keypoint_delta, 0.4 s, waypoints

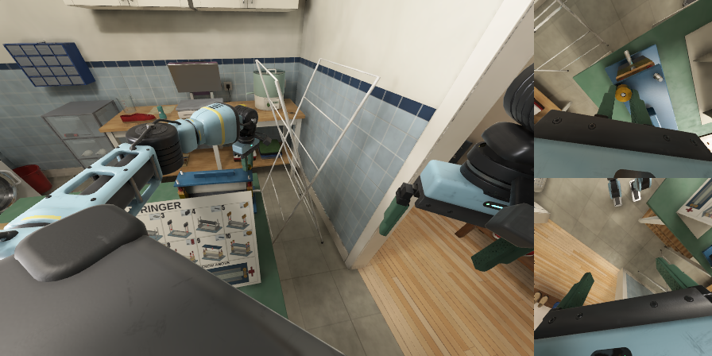R 246 246 143, 0 100 0, -89 0 46, 110. L -80 442 606, -2 100 0, -53 -1 -85, 25. Base. Head 27 40. Camera 1439, 0 64 77, 100 0 0

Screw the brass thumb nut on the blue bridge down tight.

R501500500 L503500502490500529516500464 B500500500
